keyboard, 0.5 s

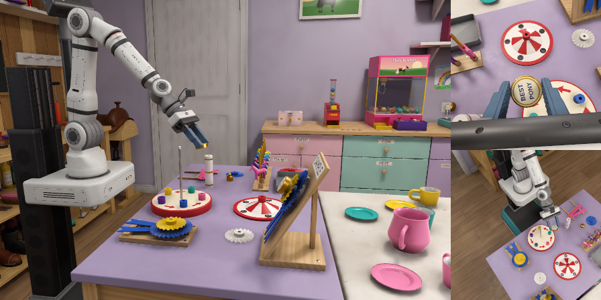R -82 213 1082, 62 74 -27, -38 -1 -92, 42. Camera 415, 0 22 98, 100 1 0

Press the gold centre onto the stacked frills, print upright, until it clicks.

> a2 r1 s130 i8 e36 l1 x10
